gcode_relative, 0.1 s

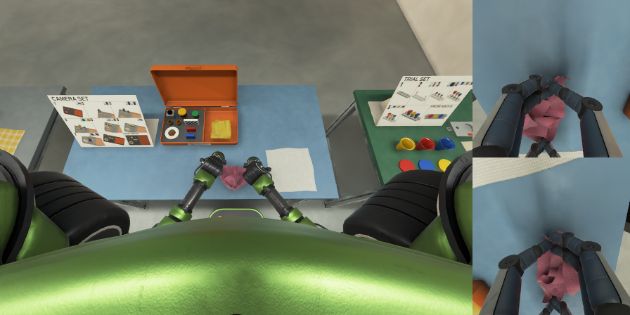R 356 -80 28, -1 1 -100, -99 11 1, 0, tips 0 -7 143, 12 6 145, -12 5 145. L 383 89 29, 0 0 -100, 99 -16 0, 0, tips 0 5 142, 12 -5 145, -12 -3 144. Base. Head 0 69. Camera 87 0 953, 36 0 -93, 0 -100 0

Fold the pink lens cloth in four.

T1 G91 G1 X1.4 Y-1.2 Z3.0 A-0.4 B-0.4 C0.0 S0.2
T2 G91 G1 X1.0 Y1.3 Z3.5 A-0.5 B-0.5 C0.7 S0.0
